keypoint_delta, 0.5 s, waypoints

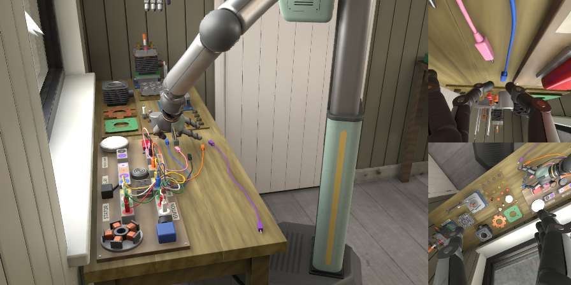R -188 231 1640, 0 100 0, -24 0 -97, 126, tips 0 -75 145, 23 74 147, 0 74 147, -23 74 147. L -162 652 1444, -14 77 62, -98 -2 -20, 19, tips 0 20 145, 23 -103 129, 0 -18 147, -23 -102 129. Base. Camera 686, 0 43 90, 100 1 0

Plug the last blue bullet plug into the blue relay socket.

R499500501501501500501501500 L514514501494497503502497505t500500500i500500500m500500500r500500500
